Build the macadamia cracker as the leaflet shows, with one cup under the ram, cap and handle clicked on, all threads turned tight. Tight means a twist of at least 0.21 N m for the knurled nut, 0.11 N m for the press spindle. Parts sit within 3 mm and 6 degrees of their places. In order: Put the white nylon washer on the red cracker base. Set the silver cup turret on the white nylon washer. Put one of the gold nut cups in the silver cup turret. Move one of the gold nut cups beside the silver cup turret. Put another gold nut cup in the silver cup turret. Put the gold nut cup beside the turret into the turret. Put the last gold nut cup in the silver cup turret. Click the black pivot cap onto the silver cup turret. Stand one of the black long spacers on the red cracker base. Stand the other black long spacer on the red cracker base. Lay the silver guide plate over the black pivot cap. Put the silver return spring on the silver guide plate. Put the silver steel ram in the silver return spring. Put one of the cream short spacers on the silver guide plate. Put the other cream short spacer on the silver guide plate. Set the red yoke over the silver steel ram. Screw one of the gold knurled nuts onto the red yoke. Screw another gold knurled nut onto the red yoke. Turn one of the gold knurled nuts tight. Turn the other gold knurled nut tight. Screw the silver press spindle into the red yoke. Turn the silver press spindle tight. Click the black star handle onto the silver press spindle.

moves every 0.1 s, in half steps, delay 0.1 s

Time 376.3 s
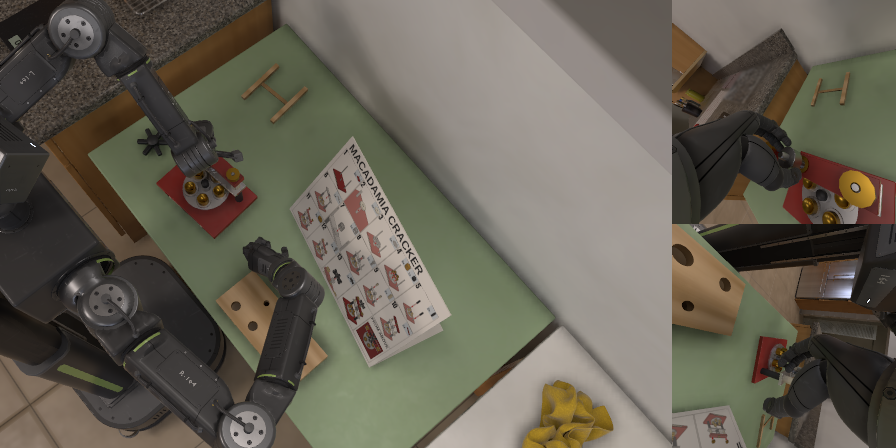C571 R481851354515571569401511510045t513511604i520567606m505568606r492534555l482532550e476793257 L447842408501600500518500402030t512482604i520439605m505439605r491466555l482466549e404752422

hold
L497500500500504500500m500502499l501501501
L500500500500508500500t500496500i500504500m500505499
L498500501500518500500m500505500
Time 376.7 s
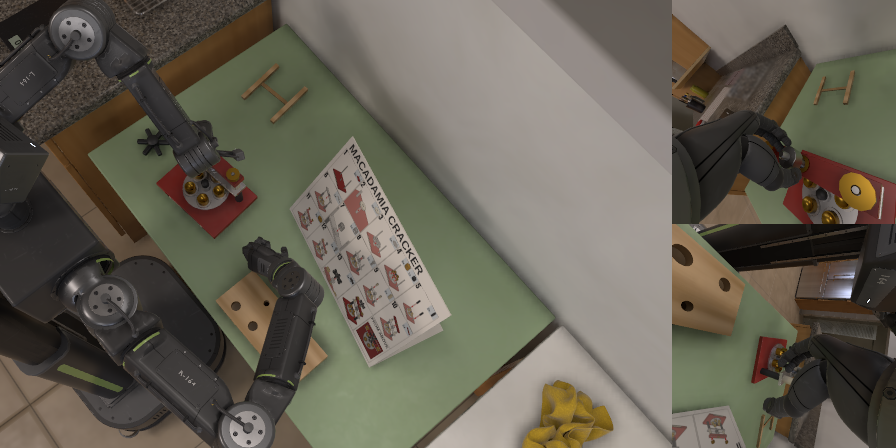C571 R481851354515571569401511510045t513511604i520567606m505568606r492534555l482532550e476793257 L447842408500600500520500402030t512482604i520439605m505440605r491466555l482467550e405752421

L498498501500534500500t500496500m500504500e490508523
L498498501500570500500t500501500i500504500m500499500e475494529
L498500501500606500500
L497500500500634500500i500504500
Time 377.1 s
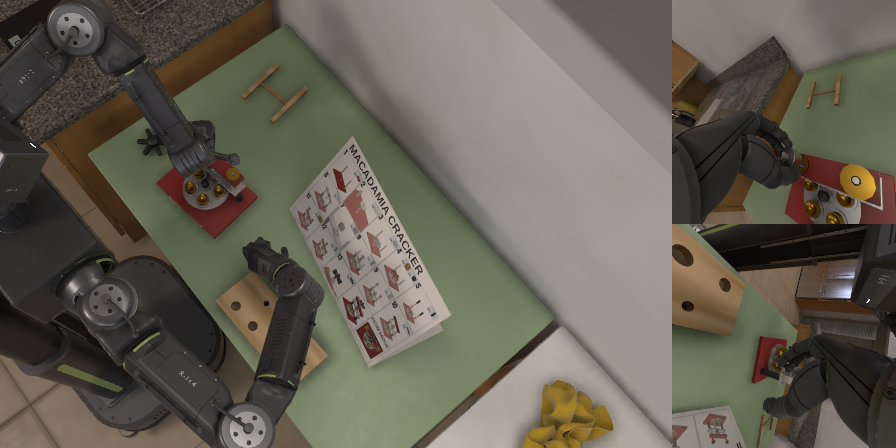C571 R481851354515571569401511510045t513511604i520567606m505568606r492534555l482532550e476793257 L447842408500600500502500400024t513480605i520444605m505443605r491466555l482467550e403752424

L493500498500646500500i500504500e421510595
L493498498500648500500i500504500e405540620
L494500499499648498500t500494499i500502499m500502499
L496500501499648498500t501486497i499506498m500506498r500500498l500500498
